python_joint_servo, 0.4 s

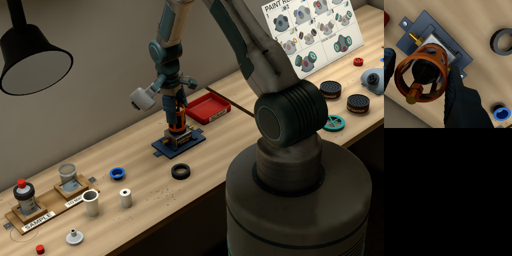R joints 7 49 104 0 28 -34, 570 -66 117, 0 0 -100, -46 89 0, 68. Torso joints 376. Base. Camera -734 884 1279, 63 -49 -60, -65 -76 -6
arm.servo_j([0.119, 0.849, 1.808, -0.008, 0.481, -0.587])
arm.gripper.move(0.068)
torso.move(0.376)
base.move(0.000, 0.000, 0.000)

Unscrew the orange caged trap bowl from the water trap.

arm.servo_j([0.118, 0.882, 1.722, 0.014, 0.528, 0.276])
